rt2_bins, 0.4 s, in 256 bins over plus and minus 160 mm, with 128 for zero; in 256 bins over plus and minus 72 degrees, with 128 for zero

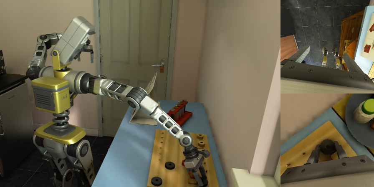R -51 -841 887, -9 -49 -87, -99 17 0, 46. L 497 179 1227, 0 0 -100, 0 -100 0, 110. Base. Camera -961 -894 1626, 87 36 -35, 39 -92 3

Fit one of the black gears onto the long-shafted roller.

0 157 141 175 128 128 135 170 128 128 128 128 128 128 0 128 128 128
